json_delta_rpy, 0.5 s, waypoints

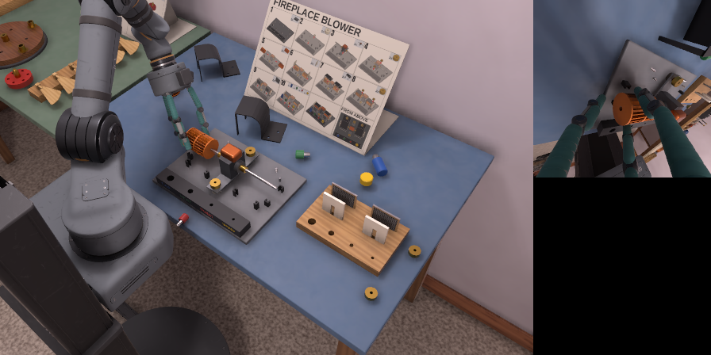R 410 142 52, -22 -53 -82, 91 -42 3, 64. Base. Camera -144 -595 940, 49 43 -76, 63 -78 -3

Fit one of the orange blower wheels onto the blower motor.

{"arm": {"position": {"x": -0.1, "y": -12.8, "z": 0.2}, "grip": 0.42}, "base": {"forward": 0.0, "left": 0.7, "turn_left": 0.0}}
